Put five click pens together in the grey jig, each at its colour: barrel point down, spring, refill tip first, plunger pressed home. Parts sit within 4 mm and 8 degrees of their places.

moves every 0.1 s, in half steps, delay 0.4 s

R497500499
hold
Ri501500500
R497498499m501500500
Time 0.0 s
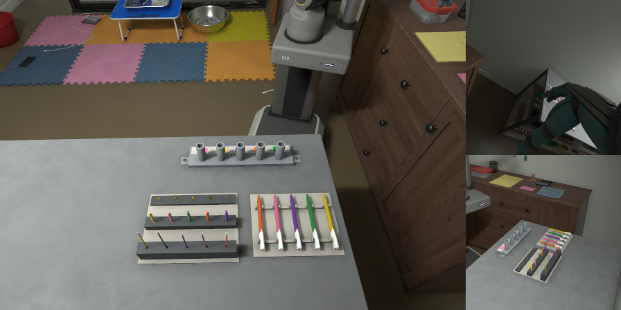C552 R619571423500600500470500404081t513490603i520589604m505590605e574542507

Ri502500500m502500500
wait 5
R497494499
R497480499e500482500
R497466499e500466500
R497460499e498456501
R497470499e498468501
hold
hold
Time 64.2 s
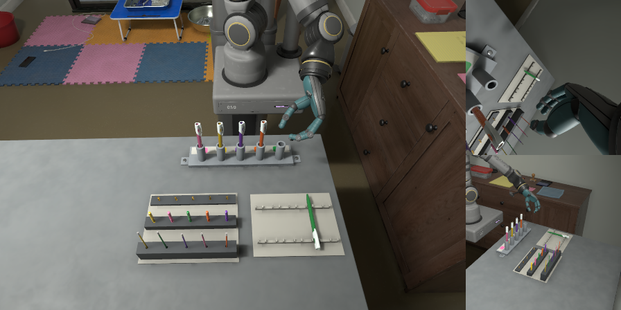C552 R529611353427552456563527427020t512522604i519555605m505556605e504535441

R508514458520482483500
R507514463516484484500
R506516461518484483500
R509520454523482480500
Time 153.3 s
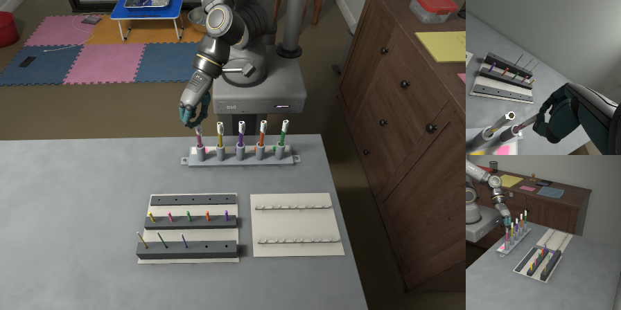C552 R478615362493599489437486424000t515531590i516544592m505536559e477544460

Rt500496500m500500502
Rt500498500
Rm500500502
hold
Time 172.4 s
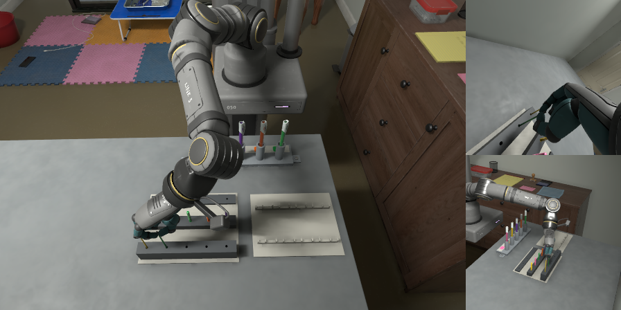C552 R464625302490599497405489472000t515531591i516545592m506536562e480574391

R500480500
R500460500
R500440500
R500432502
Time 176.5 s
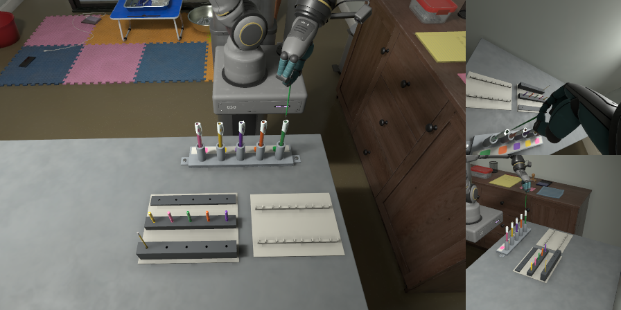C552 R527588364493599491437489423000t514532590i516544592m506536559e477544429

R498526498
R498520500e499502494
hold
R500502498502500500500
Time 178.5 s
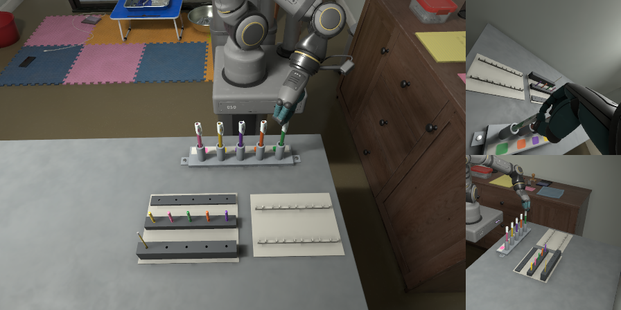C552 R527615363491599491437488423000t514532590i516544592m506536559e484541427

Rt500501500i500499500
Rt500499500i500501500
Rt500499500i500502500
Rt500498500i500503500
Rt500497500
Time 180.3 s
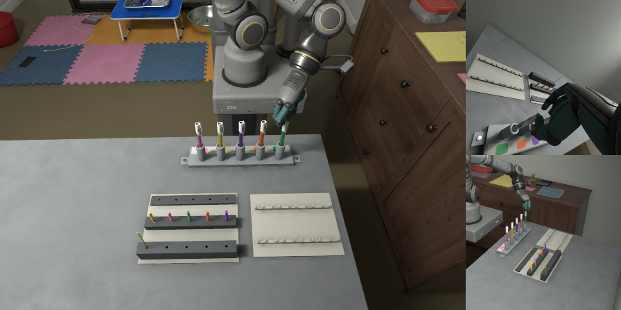C552 R527614363491599491437488423006t514526590i515553592m506536562e484541427

R397502416498524500500e501504482
R396504414498524500500e498510470
R396504414498524500500e492518459
R398504414498524500500e486528449
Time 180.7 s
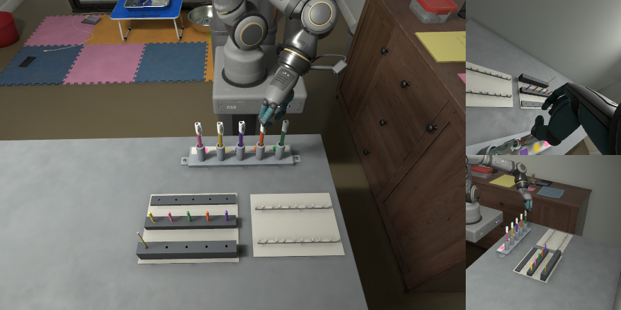C552 R517609355491599492430488429006t514526590i515553592m506536562e481543428

R398504414498526500500
R398504414500526500500
R398504414500524500500
R398504412498524498500
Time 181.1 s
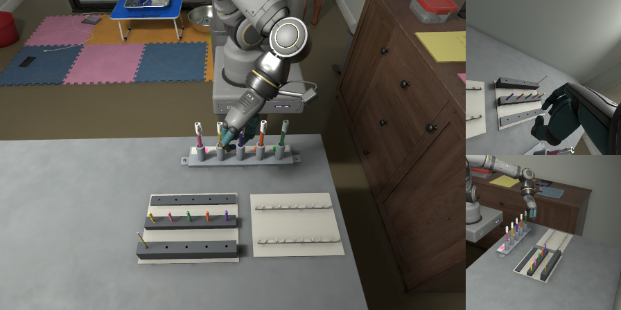C552 R499609340490599494420489441006t514526590i515553592m506536562e480544423

R398504412498524500500
R398506414498524500500
R408516423498522500500
R422528435498518500500
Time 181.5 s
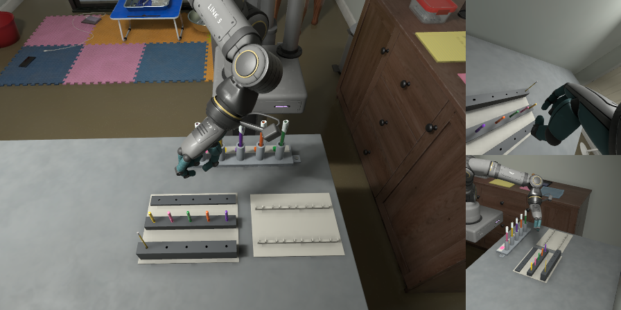C552 R480610324490599496412489454006t514526590i515553592m506536562e477552412

R445542454
R467550470
R484538486
R495520493
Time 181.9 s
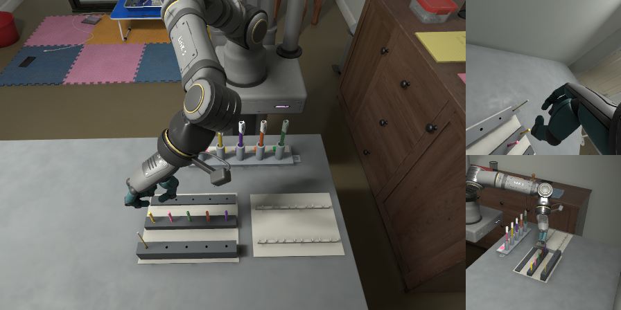C552 R462611309490600497406490468006t514526590i515553592m506536562e477564399

R498506498
hold
hold
R500498500
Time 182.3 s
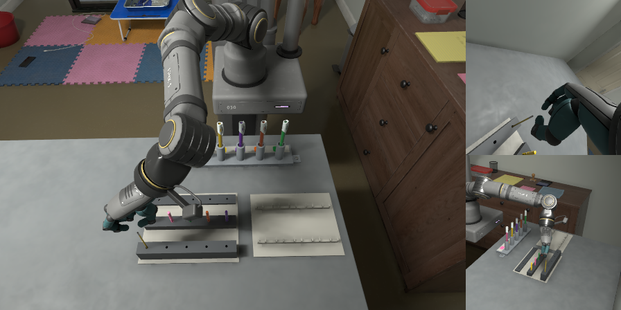C552 R454619303490599497405490472006t514526590i515553592m506536562e478573393

hold
hold
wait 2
R500498502
R500498502500502500500
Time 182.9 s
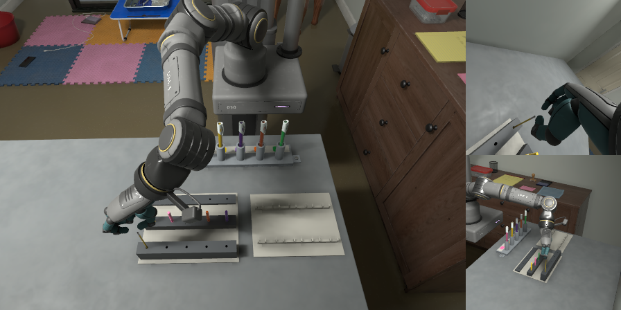C552 R454619302490599497405489472006t514526590i515553592m506536562e478573392

hold
R500500500
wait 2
R502512498
R503524495
R503530495
R502524498
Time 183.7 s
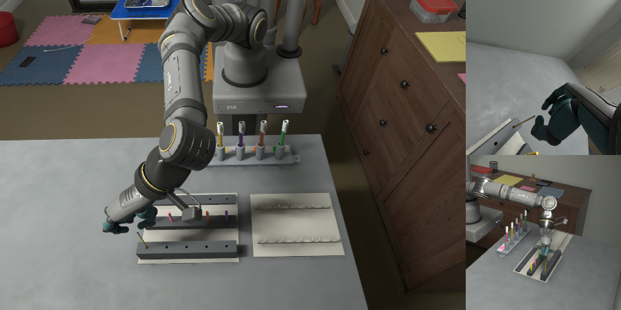C552 R454619303490599497404489473006t514526590i515553592m506536562e478573392

R500516500
R500510500
hold
R500502500
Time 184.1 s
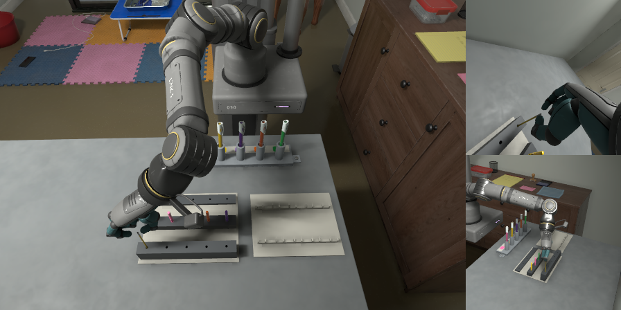C552 R455623302490599497404489473006t514526590i515553592m506536562e478574392

hold
hold
Rt501505500i501495500
hold
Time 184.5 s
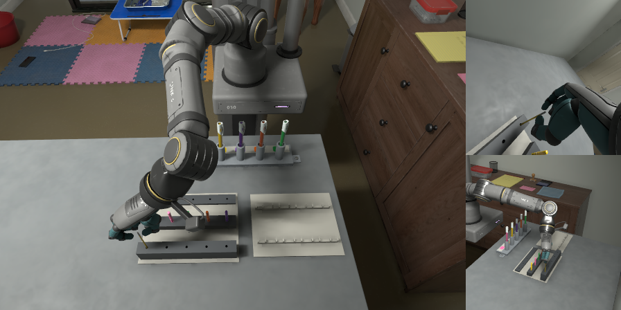C552 R455625302490599497404489473006t514526590i515553592m506536562e478575391

Ri500495500
Rt500503500i500495500
Ri500495500
Rt500502500i501495499
Rt500503500
Rt500500499i500498499
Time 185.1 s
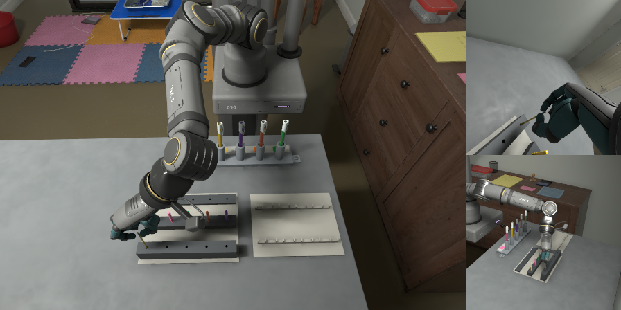C552 R455625302490599497404489473000t515530590i516548592m506536562e478575391

Ri500499499m500500499
Rm500500498
Rt500502499i500498499
Rm500500498
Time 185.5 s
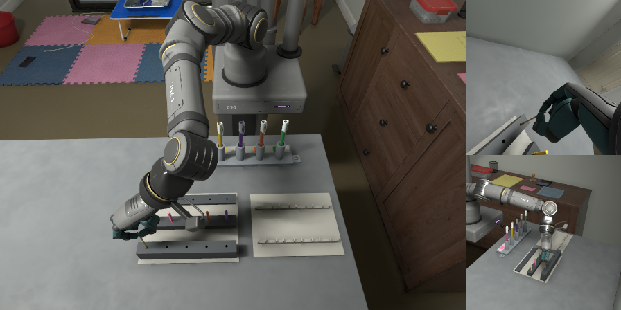C552 R455625302490599497404489473000t515532591i516544592m506536562e478575391

hold
hold
R500480500
R500460500
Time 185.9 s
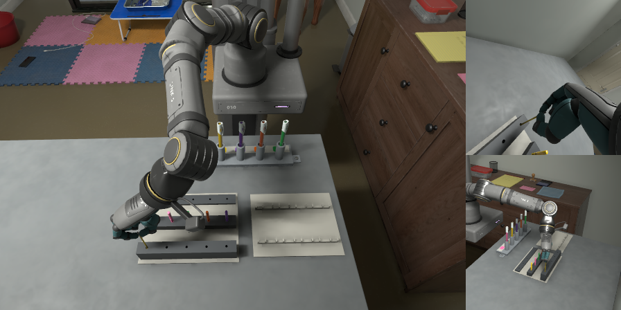C552 R455625302490599497404489473000t515531590i516544592m506536561e478575391

R500442500
R500436502
R503432506500498502500
R508432515500496502500
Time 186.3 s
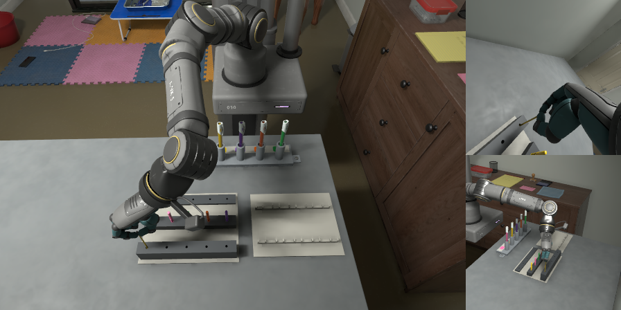C552 R455623302490599497404489473000t515532590i516544592m506536559e478575391

R522438541500492500500
R539444569500488500500
R550448592500486500500
R557450601502484500500
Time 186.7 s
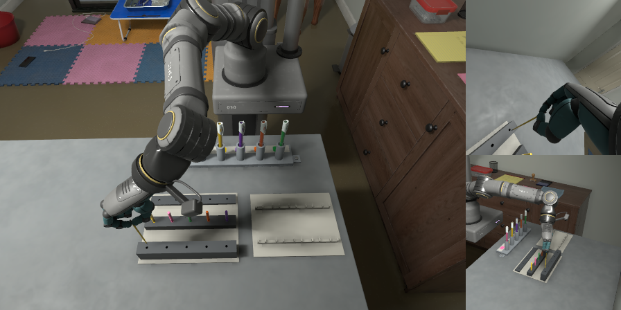C552 R455612302489599497405489472000t515532590i516544592m506536559e480572392

R560452606502484500500
R560454606502484500500
R560454606502484498500
R560456606502482498500e529444613
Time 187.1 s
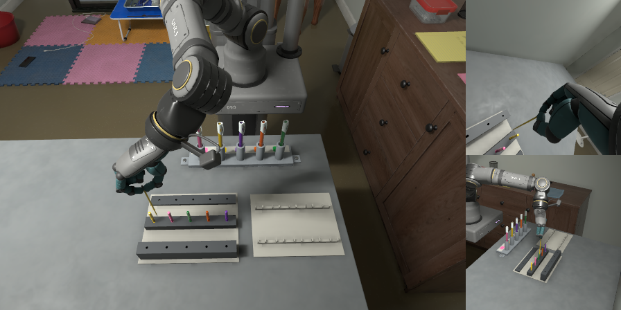C552 R462602315489599495407488465000t515532590i516544592m506536559e476560403

R560458606504482499500e514466609
R560460604504480499500e484492599
R557464597502472500500e452518588
R549470588502464498500e435534576
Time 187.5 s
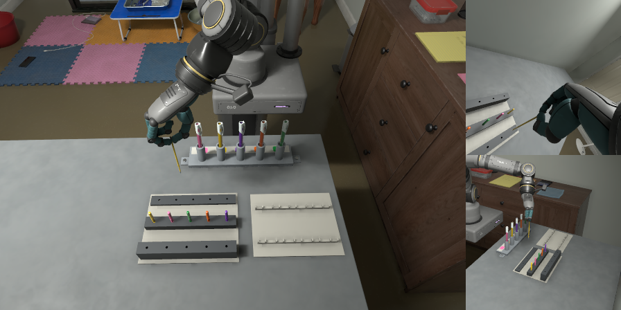C552 R473593334490599494411488455000t515532590i516544592m506536559e478545423

R539480571500460500500e434544562
R528492552500460500500
R520508538500468500500
R514518526502476498500
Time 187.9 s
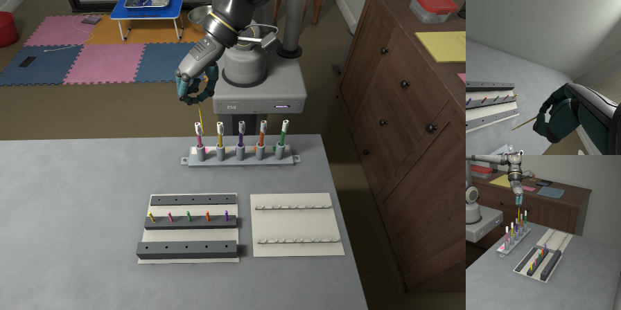C552 R484586352491599494419489442000t515532590i516544592m506536559e476542442

R510518515
hold
R502504500
R500502498500500500500
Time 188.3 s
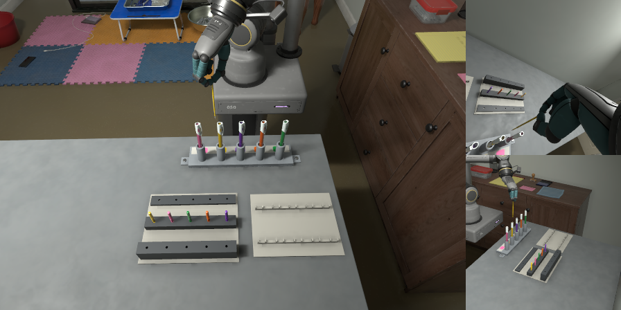C552 R489586362492599491434488426000t515532590i516544592m506536559e466550452

hold
hold
hold
hold
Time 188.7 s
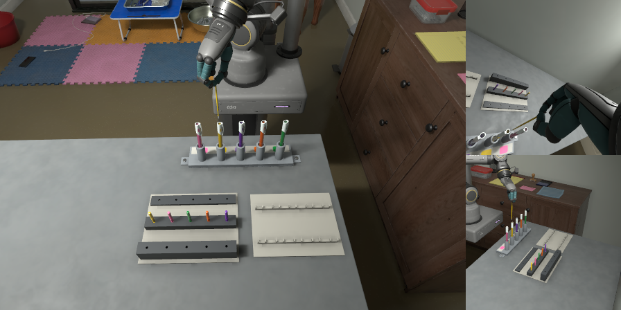C552 R490588363493599492437489423000t515532590i516544592m506536559e464552453

hold
hold
R499500496
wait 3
R502506500
R504512501500500502500
R504516499
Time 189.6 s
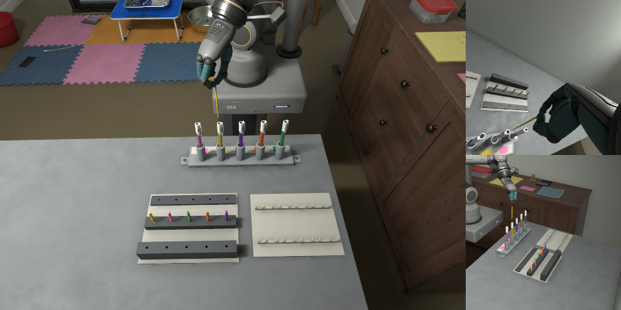C552 R490588363493599492437489423000t515532590i516544592m506536559e464552453

R502518500
R500522498e494504499
R498526500
R500520498
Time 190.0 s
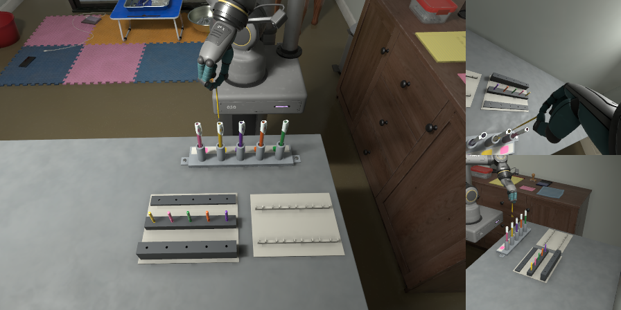C552 R490589363492599492437489423000t515532590i516544592m506536559e464552453

hold
hold
hold
R498528498
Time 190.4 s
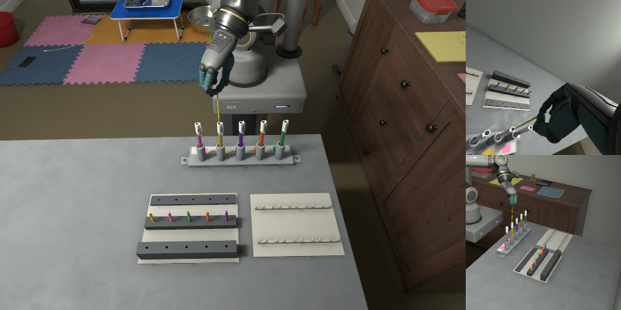C552 R490593363492599492437489423000t515532590i516544592m506536559e464552453

R498554498
R498576498e500498498
R498578500e499498494
R500570500e501496492
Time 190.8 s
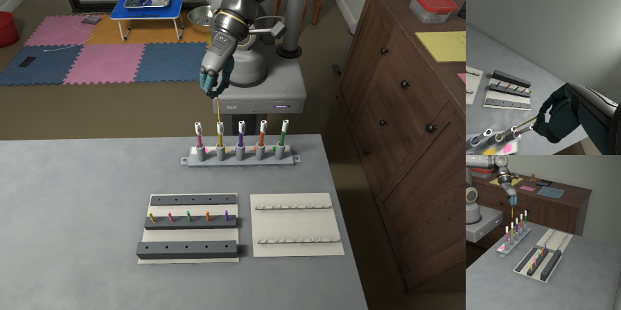C552 R491594363492599492437489423000t515532590i516544592m506536559e464552453

R500558500e505494491
R500542498
R498528498
hold
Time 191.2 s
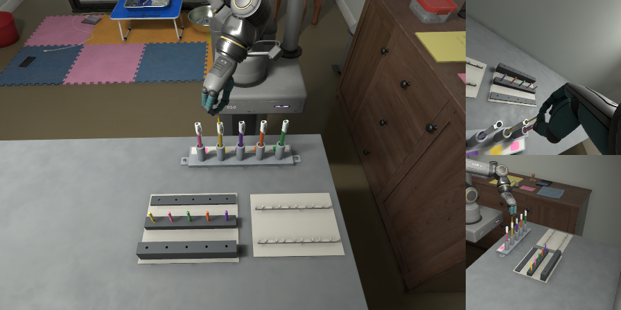C552 R490607363492599492437489423000t515532590i516544592m506536559e464551453

hold
hold
Rt501501500i500499500
Rt500501500
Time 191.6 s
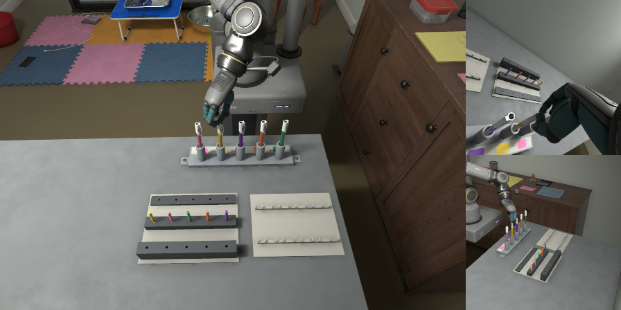C552 R490615363492599492437489423000t515532590i516544592m506536559e465550451

Rt500499500i500501500
hold
Rt500498500i500502500
Rt500497500i500503500
Rt500494500i499508500
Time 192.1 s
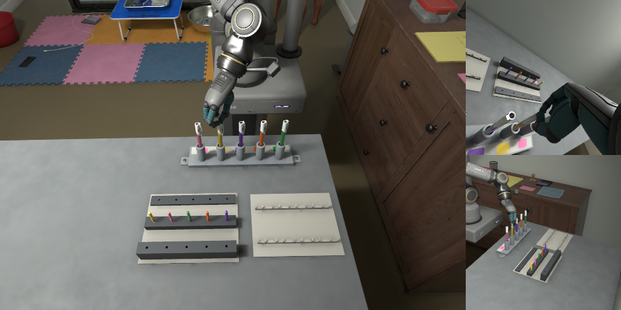C552 R490615363492599492437489423000t515531590i516544592m506536559e465550451

Rt500495500m500500502
Rt500498500
hold
Rm499500502
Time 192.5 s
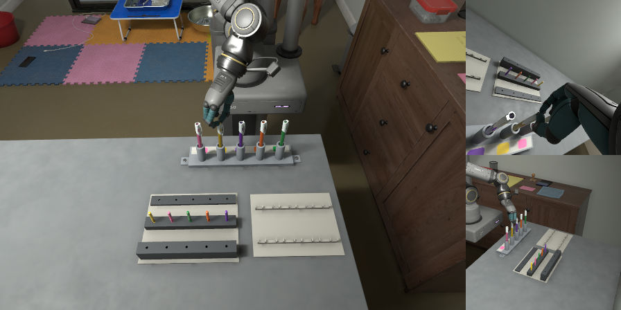C552 R490615363492599492437489423000t515530590i516546592m506536559e465550451

hold
R500496498
R499484496
R501470490500502500500
R503466463500508500500e518482471
R506474432502514498500e541466437
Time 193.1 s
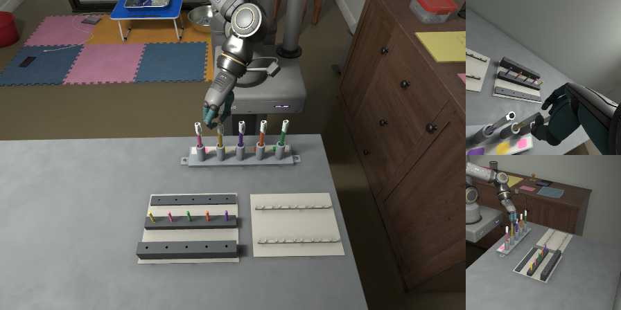C552 R490615363492599492437489423006t515526590i515553592m505536562e465550451

R510496405502516498500e564456412
R511516395500516498500e576460400
R508532394498512500500e568478397
R507542396498508500500e539504393
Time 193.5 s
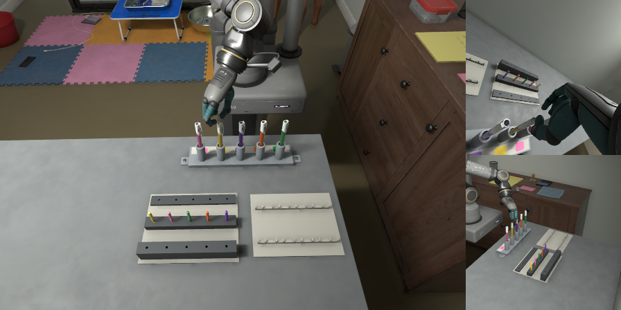C552 R490611361492599492436489424006t515526590i515553592m505536562e466549450

R505548398498504498500e510532389
R506556402498504498500e494550392
R505562414
R506564430500502502500
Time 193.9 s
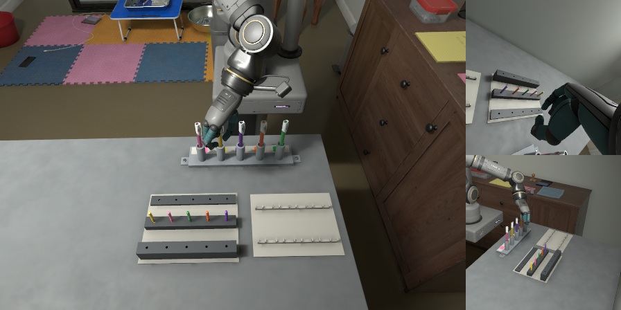C552 R492612344493600494428490431006t515526590i515553592m505536562e478543432

R505562451
R504556469
R500538484
R499518494
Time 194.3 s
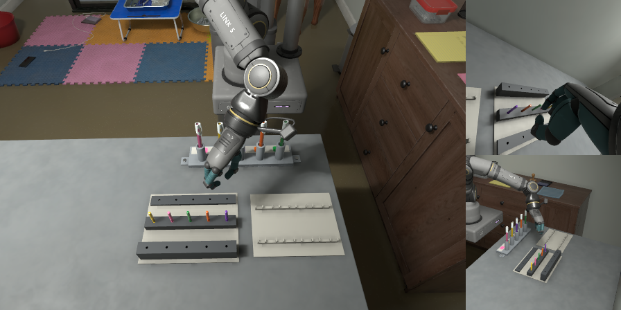C552 R493621326493600493426491433006t515526590i515553592m505536562e479550414

hold
hold
hold
hold
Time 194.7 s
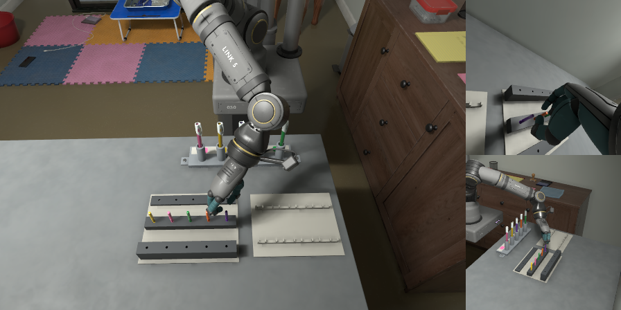C552 R494631319492600494426490433006t515526590i515553592m505536562e479557404

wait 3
R498512498
R497524496500500498500
R499530496
R500526498
R500518500
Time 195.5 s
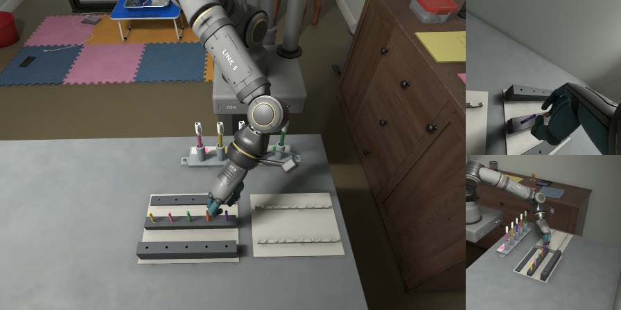C552 R494632319492599494426490433006t515526590i515553592m505536562e479557404

hold
R498504500
hold
hold
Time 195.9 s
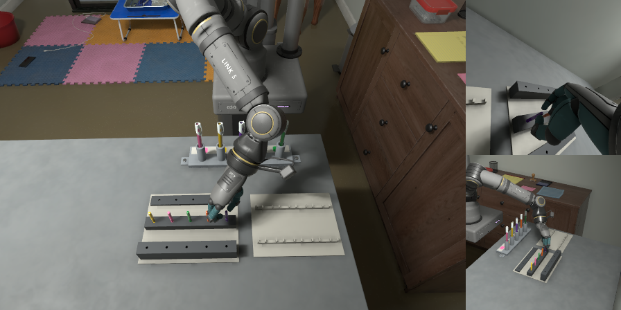C552 R494637318493600494426491433006t515526590i515553592m505536562e478559402

hold
Rt500504500i500494499
hold
Rt500504500i501495500
Rt500503500i501495500
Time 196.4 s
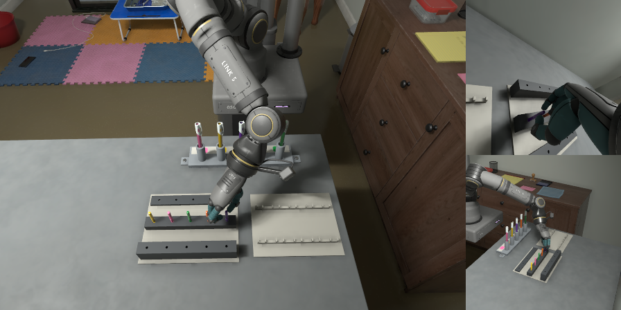C552 R493638318493600494426491433006t515526590i515553592m505536562e478560402

Ri501495500
Rt500503500i500495499
Rt500500499i500499499m500501500
Rm500500498
